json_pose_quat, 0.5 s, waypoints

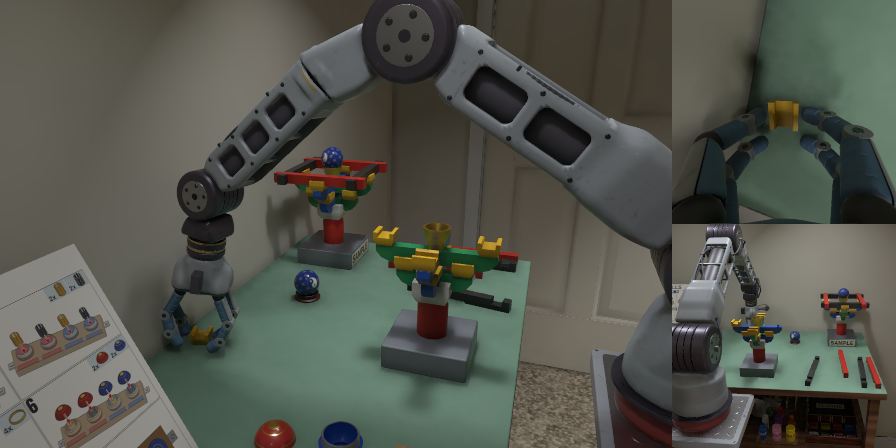R 1005 10 801, 16 6 -98, -93 -32 -17, 38, tips 18 -26 147, 18 27 147, -18 27 146, -18 -27 146. Base. Camera 494 672 1263, 35 -88 -32, -93 -36 -2
{"arm": {"position": [1.005, 0.010, 0.801], "rotation": [0.071, -0.811, 0.578, -0.051], "gripper": 0.038, "thumb": [0.018, -0.026, 0.147], "index": [0.018, 0.027, 0.147], "middle": [-0.018, 0.027, 0.146], "ring": [-0.018, -0.027, 0.146]}, "base": [0.000, 0.000, 0.000]}

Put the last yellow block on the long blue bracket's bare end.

{"arm": {"position": [1.004, 0.010, 0.802], "rotation": [0.071, -0.809, 0.581, -0.049], "gripper": 0.015, "thumb": [0.018, -0.019, 0.145], "index": [0.018, 0.018, 0.145], "middle": [-0.018, 0.016, 0.145], "ring": [-0.018, -0.017, 0.145]}}
